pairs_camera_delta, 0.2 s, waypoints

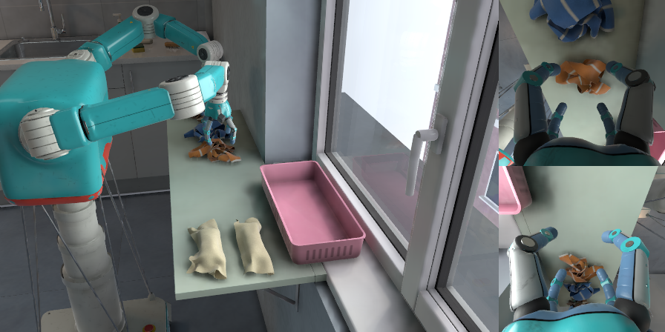R -98 -97 1464, -1 84 54, -82 -31 48, 84, tips 0 -53 123, 45 0 123, 0 45 123, -46 0 123. L -138 -211 1683, -1 86 52, 70 -36 62, 84, tips 0 52 123, 48 0 124, 0 -45 123, -46 0 123. Base. Camera 768, -1 -88 -47

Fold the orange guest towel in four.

R: position x=+0 y=+3 z=-2 grip=-17 thumb thumb_x=+0 thumb_y=+9 thumb_z=+0 index index_x=-12 index_y=+0 index_z=+0 middle middle_x=+0 middle_y=-12 middle_z=+0 ring ring_x=+12 ring_y=+0 ring_z=+0 | L: position x=+2 y=+9 z=-3 rotation rx=-0.5 ry=+3.1 rz=+1.7 grip=-18 thumb thumb_x=+0 thumb_y=-9 thumb_z=+0 index index_x=-11 index_y=+0 index_z=+0 middle middle_x=+0 middle_y=+12 middle_z=+0 ring ring_x=+12 ring_y=+0 ring_z=+0 | base forward=+0 left=+0 turn_left=+0.0
